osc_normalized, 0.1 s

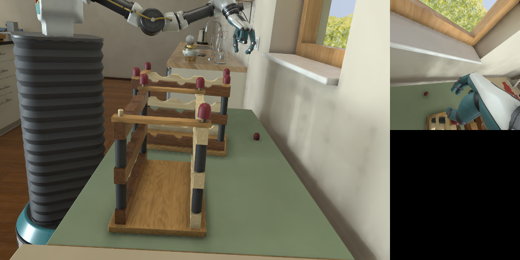R 597 -521 371, -1 0 -100, 34 -94 0, 38, tips 15 21 124, 24 74 125, 6 74 125, -10 40 66, -21 39 59. Base. Camera -235 -1548 455, 50 81 -32, 86 -50 7

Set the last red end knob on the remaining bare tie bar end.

[0.000, 0.000, 0.000, 0.000, 0.000, 0.000, 0.21, 0.000, 0.000, 0.000, 0.000, 0.000, 0.000, 0.000, 0.000, 0.000, 0.000, 0.000, 0.000, 0.000, 0.000, 0.000, 0.090, 0.052, 0.001]
